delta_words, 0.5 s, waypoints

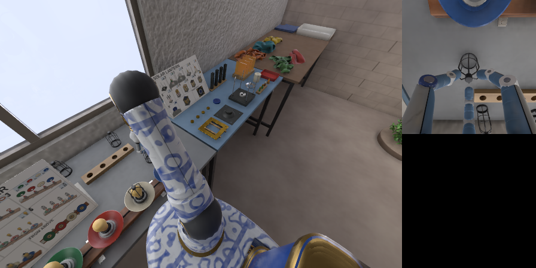R -283 665 486, -1 100 1, -94 0 -35, 35, tips 0 -26 147, 22 13 146, -22 13 146. Base. Camera 1602, 0 76 65, 100 0 0

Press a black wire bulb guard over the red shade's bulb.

R down 5 tipaway 0 close 6t500506500i495497500m505498500 B500500500
